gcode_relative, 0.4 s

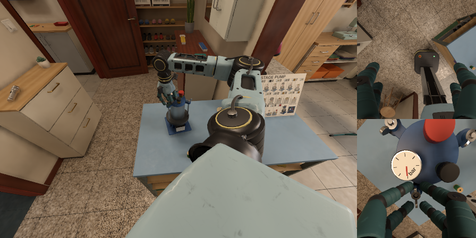R 413 -447 253, -2 -3 -100, -100 1 2, 8, tips 19 -12 131, 19 12 131, -19 13 131, -19 -12 131. L 440 181 560, 0 0 -100, 0 -100 0, 112, tips 19 66 131, 19 -66 131, -19 -66 131, -19 66 131. Base. Head -57 50. Camera 95 -66 696, 35 -54 -77, -83 -55 0

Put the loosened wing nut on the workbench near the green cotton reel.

T1 G91 G1 X0.4 Y0.2 Z-0.1 A0.0 B0.0 C0.0 S0.0
T1 M100 (thumb) 0.0 5.2 -0.1
T1 M100 (index) 0.0 -5.0 0.4
T1 M100 (middle) 0.0 -4.3 -0.1
T1 M100 (ring) 0.0 6.1 0.4
T2 G91 G1 X0.3 Y0.1 Z-0.2
